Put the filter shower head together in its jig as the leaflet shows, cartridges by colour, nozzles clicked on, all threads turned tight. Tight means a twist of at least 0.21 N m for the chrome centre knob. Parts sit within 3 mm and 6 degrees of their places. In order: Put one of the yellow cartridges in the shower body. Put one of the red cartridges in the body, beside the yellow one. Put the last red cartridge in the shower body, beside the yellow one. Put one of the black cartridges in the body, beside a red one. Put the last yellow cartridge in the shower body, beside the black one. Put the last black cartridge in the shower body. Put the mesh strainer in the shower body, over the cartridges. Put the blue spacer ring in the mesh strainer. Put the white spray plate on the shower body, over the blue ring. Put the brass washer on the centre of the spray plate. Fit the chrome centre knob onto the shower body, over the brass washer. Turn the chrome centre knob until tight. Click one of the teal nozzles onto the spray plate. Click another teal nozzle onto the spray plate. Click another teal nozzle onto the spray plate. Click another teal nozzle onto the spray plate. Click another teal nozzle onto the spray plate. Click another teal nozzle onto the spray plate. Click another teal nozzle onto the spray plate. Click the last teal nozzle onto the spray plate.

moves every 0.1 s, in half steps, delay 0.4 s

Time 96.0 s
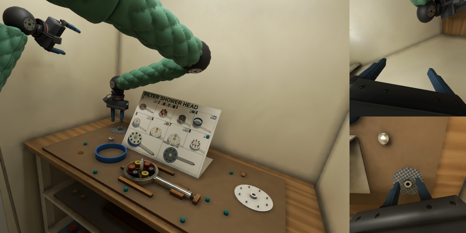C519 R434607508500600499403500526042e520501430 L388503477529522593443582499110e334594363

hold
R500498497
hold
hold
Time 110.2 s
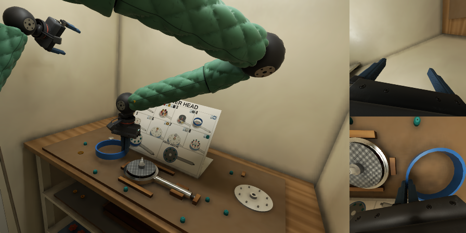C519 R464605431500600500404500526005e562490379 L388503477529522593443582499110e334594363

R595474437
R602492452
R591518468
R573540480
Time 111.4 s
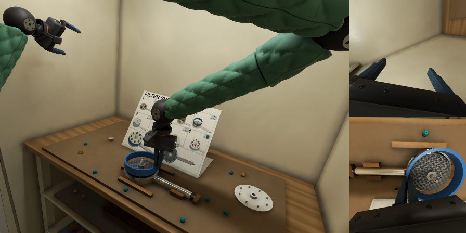C519 R500605407500600500404500526005e574474340 L388503477529522593443582499110e333594363

hold
hold
hold
hold
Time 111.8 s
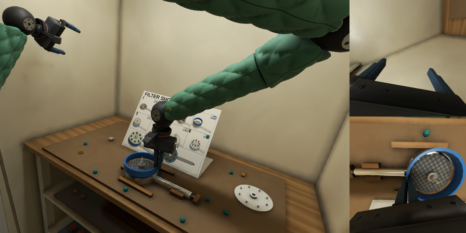C519 R500605407500600500404500526005e574474340 L388503477529522593443582499110e334594363

R498502497
R498506497
R499510498
R499510498
R496510498
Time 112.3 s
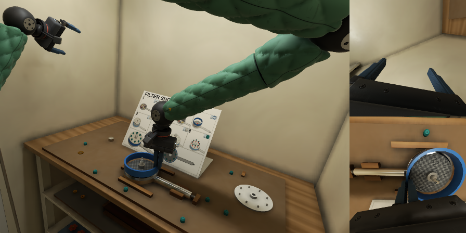C519 R500606407500600500404500526005e574474341 L388503477529522593443582499110e334594363

R496506498
hold
hold
hold
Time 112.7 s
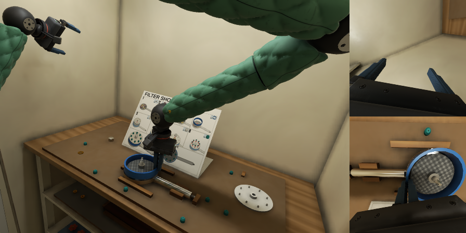C519 R500608407500600500404500526005e574475342 L388503477529522593443582499110e334594363

R498498497500500500511
hold
hold
hold
R499496498
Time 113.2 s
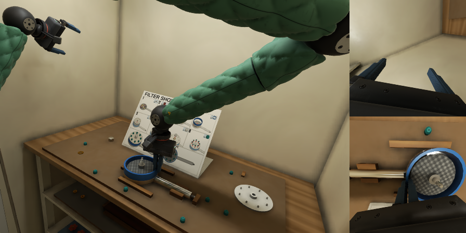C519 R499609407500600500404500526005e574476343 L388503477529522593443582499110e334594363

hold
R500488497
R502476496
R521466494502504499526
R553464490502514499500
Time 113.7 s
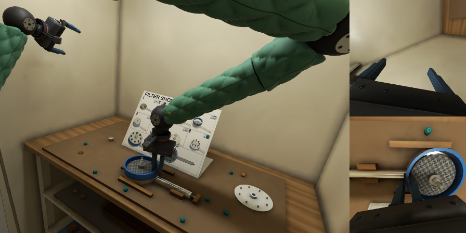C519 R500609407500600500404500526016e574476343 L388503477529522593443582499110e334594363

R587474486500524500500
R612490482500530500500
R623502479500532500500e500472432 Le506498505
R624504480500532500500e499480440
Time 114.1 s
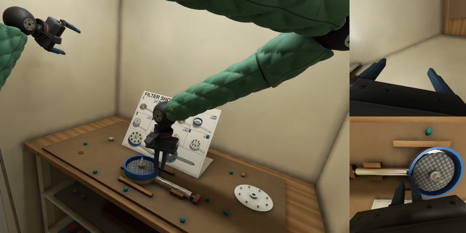C519 R505604406500600500405500530029e575471335 L388503477529522593443582499110e334594363

R623504483500534500500e498482448
R623506479500534500500
R624504481502534499500
R624504481502532499500
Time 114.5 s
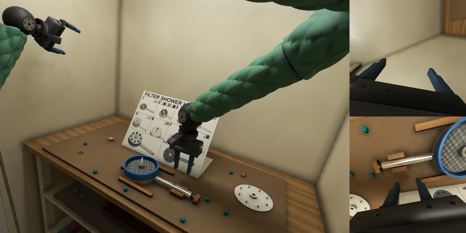C519 R530603403500600500414500551042e575464320 L388503477529522593443582499110e334594363

R623504479499532498500e498496481
R624504481499532498500
R617502481500532500500
R608502483502528499500
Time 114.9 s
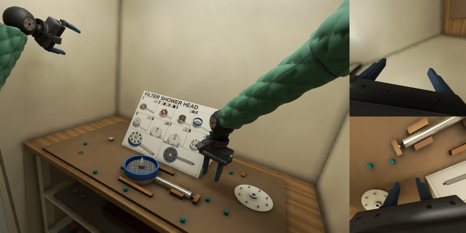C519 R556605399500600500429499570042e574460311 L388503477529522593443582499110e334594363

R587506486502524499500
R567510489499518498500
R540514492499512498500
R516516495
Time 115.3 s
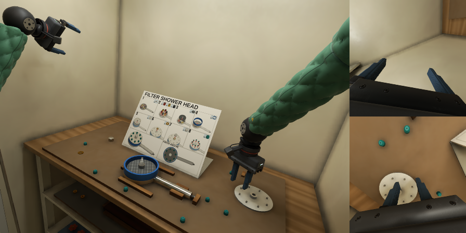C519 R581607395499600500446499584042e574459308 L388503477529522593443582499110e334594364

R505512496
hold
hold
hold
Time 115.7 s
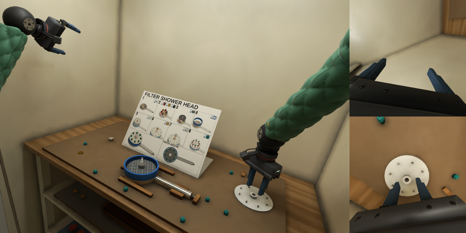C519 R591610394500600500455500589042e574460311 L388503477529522593443582499110e334594364

hold
R496508495
R495518496
R496522498
R497516500
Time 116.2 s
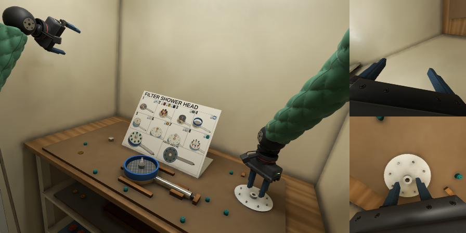C519 R592611394500600500455500589042e574460312 L388503477529522593443582499110e334594364

R498508497
hold
hold
R496494498500500500475
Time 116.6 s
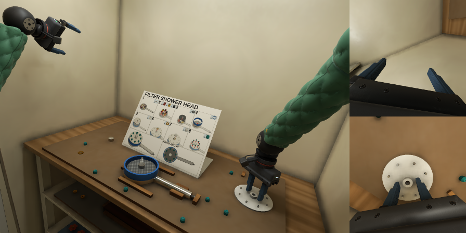C519 R591616394500600500455500589042e575462315 L388503477529522593443582499110e334594364

hold
hold
R499498498
hold
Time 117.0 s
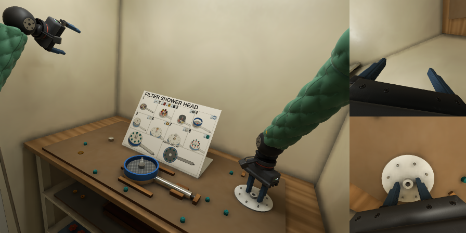C519 R591616393500600500455500589042e575462315 L388503477529522593443582499110e334594364

hold
hold
R499498498502500499490
hold
hold
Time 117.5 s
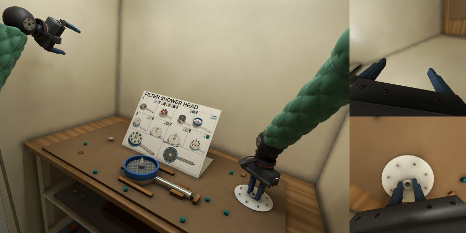C519 R591616393500600500455500589025e575462315 L388503477529522593443582499110e334594364

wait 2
R490484497e502508496
R478472497
R445464497
R409464497500502500500
R388462498
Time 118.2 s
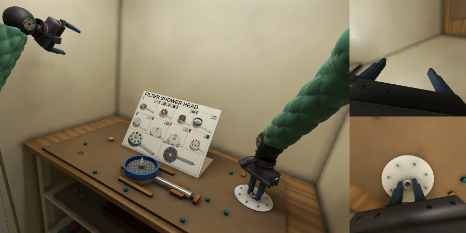C519 R591616393500600500455500589025e575462314 L388503477529522593443582499110e334594363

R376460499e498498491
R372462500498502501500e500500493
R376462500e500502500
R374464501501502502500e500506507
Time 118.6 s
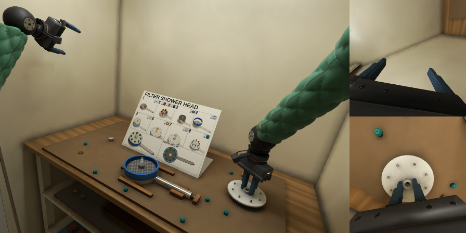C519 R578609393501600501455500590025e574459308 L388503477529522593443582499110e333594363

R372464505501502502500e502510516
R375468511e504518532
R372472518498502501500e508520550
R374480526e510530565
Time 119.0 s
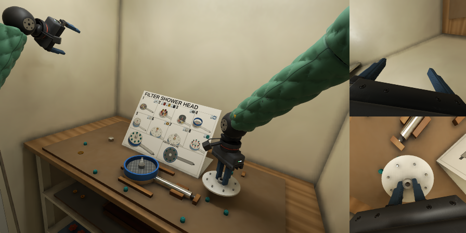C519 R552602394501600500457500590025e573458306 L388503477529522593443582499110e334594363

R374484534500502500500
R376486539
R378486541500502500500
R388488538
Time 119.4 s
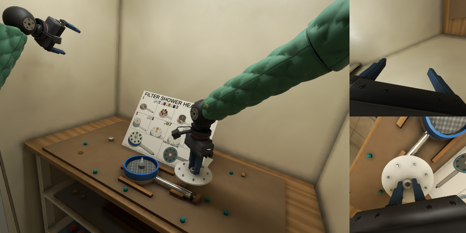C519 R526596397500600500458500591025e575462314 L388503477529522593443582499110e333594363

R399490532501502502500
R420496524
R439504516
R463512511
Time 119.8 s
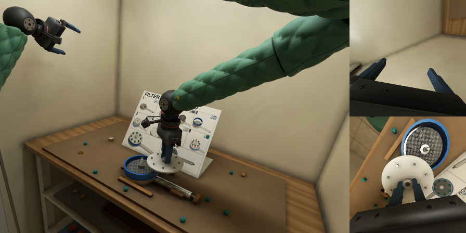C519 R500594406501600500459500591025e575471335 L388503477529522593443582499110e334594363

R485514504
R494508499
R498500497
hold
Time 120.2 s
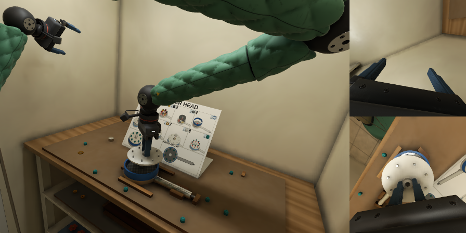C519 R485594411500600500460500592025e573477348 L388503477529522593443582499110e334594363

hold
R499498498
R500502500
R500508500
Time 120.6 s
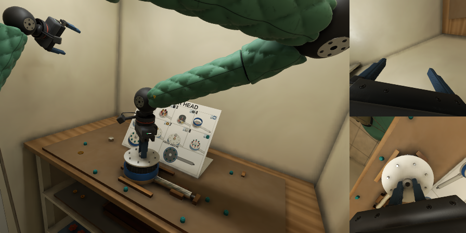C519 R484596411500600500460500592025e573477350 L388503477529522593443582499110e334594363

R499512498
R499512498
R498510497
R498504497
hold
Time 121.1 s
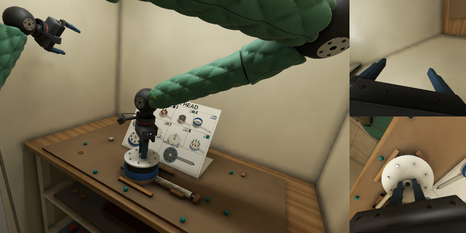C519 R484598412500600500460500592025e572478350 L388503477529522593443582499110e334594363

hold
hold
hold
hold
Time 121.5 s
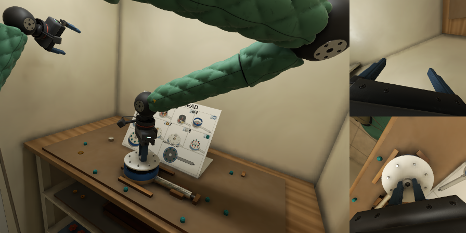C519 R484600411500600500460500592025e572479351 L388503477529522593443582499110e334594363

R499500498
R497502500
R496504498
R498506497
R498506497
R498506497e495500516
R498506497e495500516
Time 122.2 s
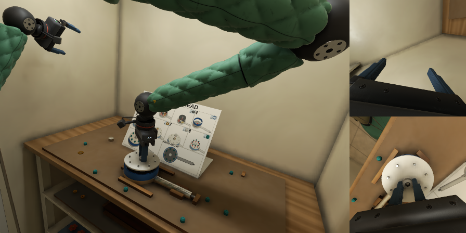C519 R484601412500600500460500592025e572479352 L388503477529522593443582499110e334594363

R499506498e496504511
R498506497
R499506498
R499502498
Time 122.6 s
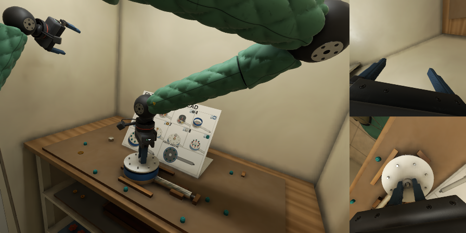C519 R484603411500600500460500592025e572479354 L388503477529522593443582499110e334594363

hold
hold
R499496498
hold
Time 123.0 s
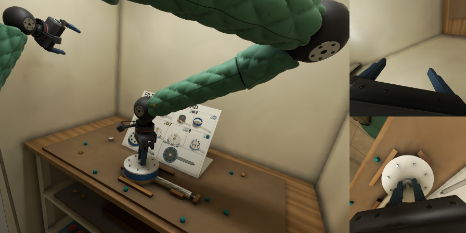C519 R484604411500600500460500592025e571480354 L388503477529522593443582499110e334594363

hold
hold
R496498498500500500511
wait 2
R499496498
hold
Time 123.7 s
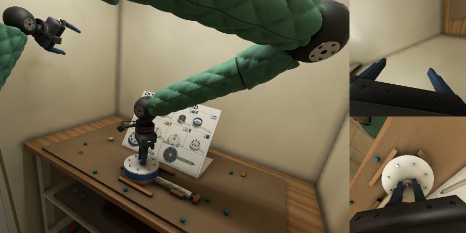C519 R484604412500600500460500592025e571480354 L388503477529522593443582499110e334594363

R493488498
R486478498
R456470501500500500503
R421466505
R393466509
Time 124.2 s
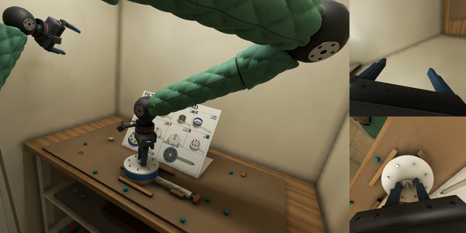C519 R484604412500600500460500592036e572480354 L388503477529522593443582499110e334594363

R382466510e462536602
R377472514e452538615
R378478518e442542618
R379494530e430546625
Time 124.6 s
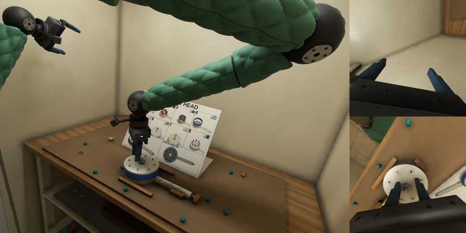C519 R469598413500600500460500592039e568484364 L388503477528522593443582499110e334594363

R386512539
R392528550
R400540557
R410544557
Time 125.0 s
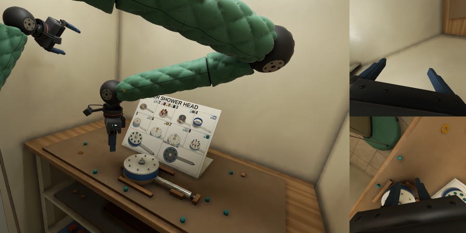C519 R447594417500600500460500592039e556492389 L388503477529522593443582499110e334594363

R421542551
R438538538e437530553
R454536528e449524539
R474528515
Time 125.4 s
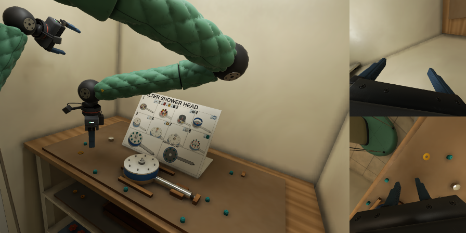C519 R423602430500600500460500592039e539504411 L388503477529522593443582499110e334594363

R488520507
R497510500
hold
hold
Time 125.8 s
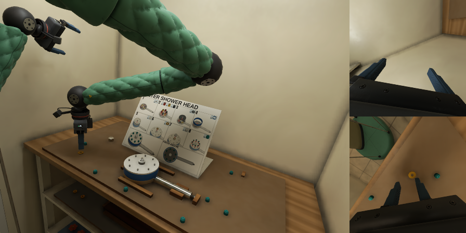C519 R413610436500600500460500592039e528510419 L388503477529522593443582499110e334594363

R497506502
R496514505
R498518504
R498520501
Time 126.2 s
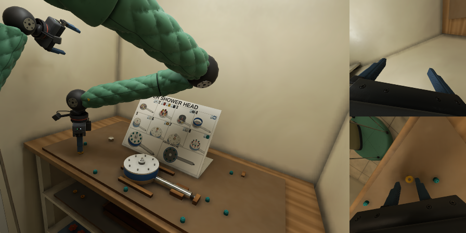C519 R412612437500600500460500592039e528511419 L388503477529522593443582499110e334594363

R499518498
R499512498
R499504498
hold
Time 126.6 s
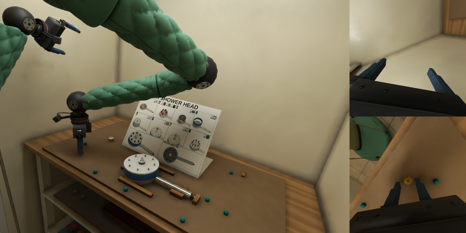C519 R412615438500600500460500592039e527513419 L387503477529522593443582499110e334594363

R498498497502500499480
hold
hold
R499498498500500500500
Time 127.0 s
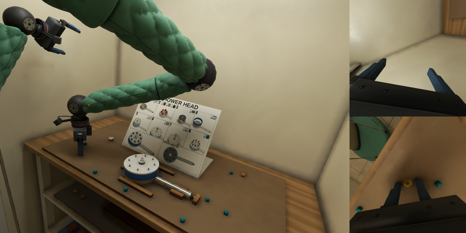C519 R412618438500600500460500592039e526514419 L388503477529522593443582499110e334594363

hold
hold
R506484495
R520472490
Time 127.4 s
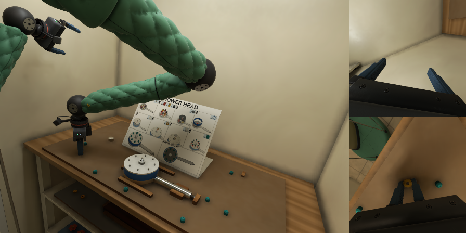C519 R412618438500600500460500592022e526514419 L388503477529522593443582499110e334594363

R554464479
R589466464
R611464455e593442421
R622462452
R620462453
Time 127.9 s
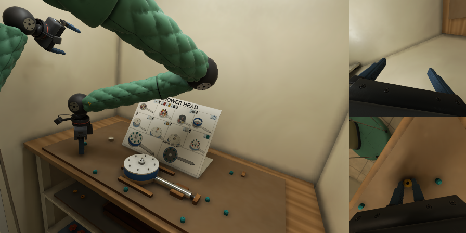C519 R416614437500600500460500591022e532510415 L388503477529522593443582499110e334594363

R620462453
R622462452
R619462451e567432378
R614464455
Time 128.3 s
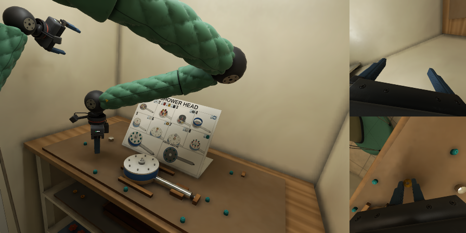C519 R440607428500600501460499591022e552498395 L388503477529522593442582499110e334594363

R605466460
R589478465
R566488472
R539502482
